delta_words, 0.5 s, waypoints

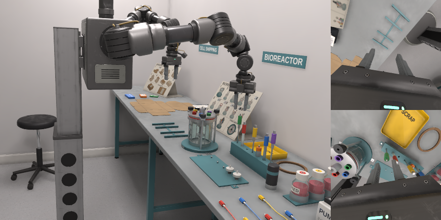R 363 317 1408, 0 100 0, 89 0 -46, 33. L 43 245 1784, 0 100 0, -76 0 -65, 60. Base. Camera 552, 1 24 97, 100 -5 0

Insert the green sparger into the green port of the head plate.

R right 3 down 55 near 2 tipaway 0 B500500500
